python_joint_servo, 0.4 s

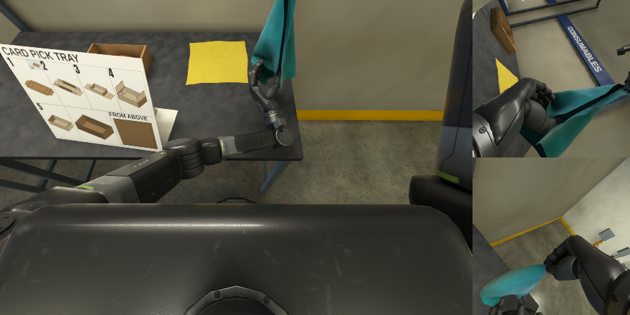R joints 127 -1 -119 57 91 -114 107, 549 -124 412, -2 -23 -97, 33 -92 21, 0, tips 14 43 124, 23 51 126, 3 48 126, -13 47 122, -28 49 109. L joints 44 -12 -84 60 111 97 26, 525 -102 194, 83 -31 47, -35 -94 0, 38, tips 15 -20 125, 21 -73 125, 4 -74 125, -13 -74 121, -27 -76 109. Torso joints 326. Base. Head 0 66. Camera 61 -1 573, 39 0 -92, 0 -100 0
right.servo_j([2.218, -0.012, -2.075, 0.990, 1.588, -1.993, 1.865])
right.gripper.move(0.000)
right.move_thumb(0.014, 0.043, 0.124)
right.move_index(0.023, 0.051, 0.126)
right.move_middle(0.003, 0.048, 0.126)
right.move_ring(-0.013, 0.047, 0.122)
right.move_little(-0.028, 0.049, 0.109)
left.servo_j([0.773, -0.202, -1.466, 1.046, 1.941, 1.685, 0.446])
left.gripper.move(0.038)
left.move_thumb(0.015, -0.020, 0.125)
left.move_index(0.021, -0.073, 0.125)
left.move_middle(0.004, -0.074, 0.125)
left.move_ring(-0.013, -0.074, 0.121)
left.move_little(-0.027, -0.076, 0.109)
torso.move(0.326)
base.move(0.000, 0.000, 0.000)
head.move(0.001, 1.152)

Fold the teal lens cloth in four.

right.servo_j([2.218, -0.012, -2.075, 0.989, 1.588, -1.994, 1.864])
right.move_thumb(0.016, 0.060, 0.117)
right.move_index(0.020, 0.036, 0.120)
right.move_middle(0.004, 0.041, 0.122)
left.servo_j([0.777, -0.204, -1.474, 1.066, 1.964, 1.710, 0.416])
left.gripper.move(0.036)
left.move_thumb(0.015, -0.022, 0.125)
left.move_middle(0.004, -0.072, 0.125)
left.move_ring(-0.013, -0.073, 0.121)
left.move_little(-0.027, -0.075, 0.109)
